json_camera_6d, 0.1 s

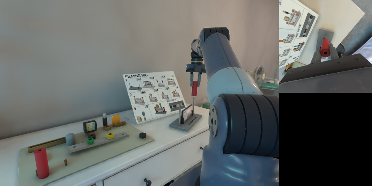R 331 -50 922, -3 98 17, 99 4 -11, 28. Base. Camera 1263, -1 -98 -21
{"arm": {"position": [0.331, -0.050, 0.922], "rotation": [0.117, -0.168, 0.979, 0.993, 0.045, -0.111], "gripper": 0.028}, "base": [0.000, 0.000, 0.000]}

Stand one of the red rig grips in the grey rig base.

{"arm": {"position": [0.331, -0.045, 0.923], "rotation": [0.118, -0.173, 0.978, 0.993, 0.040, -0.112], "gripper": 0.020}, "base": [0.000, 0.000, 0.000]}
